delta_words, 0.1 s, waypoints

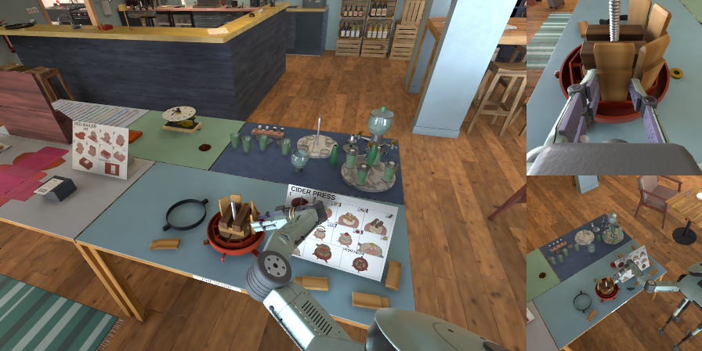R -49 822 750, -84 47 27, 31 0 95, 41. Base. Camera 952, -2 62 79, 100 4 0

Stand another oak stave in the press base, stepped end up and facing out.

R down 6 tipaway 0 close 9 B500500500
